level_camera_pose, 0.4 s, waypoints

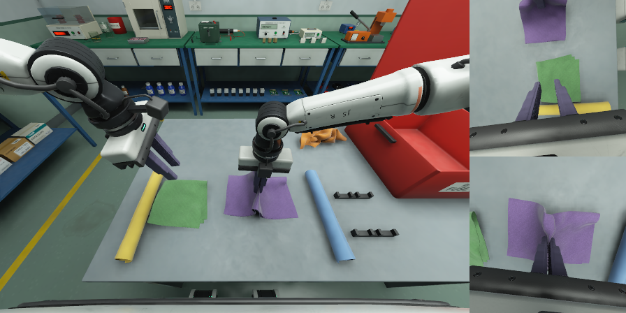R 75 444 262, 0 100 0, 100 0 -8, 4. L -164 328 250, 17 98 14, 3 13 -99, 30. Base. Head 0 48. Camera 1299, 0 74 67, 100 0 0
R519611315500600500600500492004 L459582313517598514503513401030 B500500500 E500500

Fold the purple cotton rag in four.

R519607315500600500600500493002 L459582312517597514502514401030
